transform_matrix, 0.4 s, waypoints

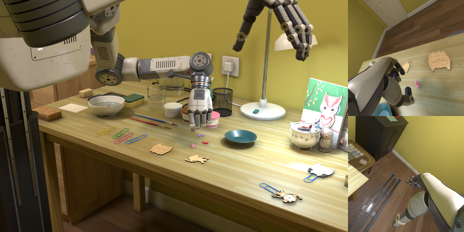R 627 16 431, 0 0 -100, 100 0 0, 96, tips 15 -12 123, 21 106 124, 4 106 125, -13 107 122, -28 104 102. L 276 414 57, 0 0 -100, -40 92 0, 21, tips 17 -22 107, 17 -72 108, 6 -43 74, -10 -40 66, -22 -39 59. Base. Camera 844 -687 573, -47 81 -35, 86 50 0
right matrix: 0.000 1.000 0.000 0.627 1.000 0.000 0.000 0.016 0.000 0.000 -1.000 0.431; gripper: 0.096; thumb: 0.015 -0.012 0.123; index: 0.021 0.106 0.124; middle: 0.004 0.106 0.125; ring: -0.013 0.107 0.122; little: -0.028 0.104 0.102
left matrix: -0.916 -0.402 0.000 0.276 -0.402 0.916 -0.002 0.414 0.001 -0.002 -1.000 0.057; gripper: 0.021; thumb: 0.017 -0.022 0.107; index: 0.017 -0.072 0.108; middle: 0.006 -0.043 0.074; ring: -0.010 -0.040 0.066; little: -0.022 -0.039 0.059
base: 0.000 0.000 0.000

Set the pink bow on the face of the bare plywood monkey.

left matrix: -0.928 -0.372 0.000 0.273 -0.372 0.928 -0.001 0.412 0.000 -0.001 -1.000 -0.006; thumb: 0.016 -0.021 0.107; index: 0.017 -0.072 0.107; little: -0.021 -0.039 0.060
